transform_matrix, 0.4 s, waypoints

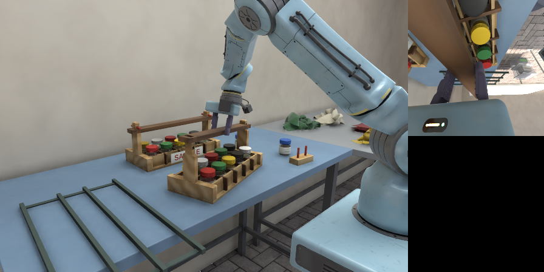R 527 52 156, -4 26 -96, -97 -25 -2, 38. Base. Camera -93 696 383, 72 -64 -26, -67 -75 0
matrix: 0.250 -0.967 -0.044 0.527 -0.931 -0.253 0.263 0.052 -0.265 -0.025 -0.964 0.156; gripper: 0.038
base: 0.000 0.000 0.000

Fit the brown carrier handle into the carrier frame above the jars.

matrix: 0.248 -0.967 -0.051 0.527 -0.933 -0.253 0.257 0.053 -0.261 -0.016 -0.965 0.134; gripper: 0.000
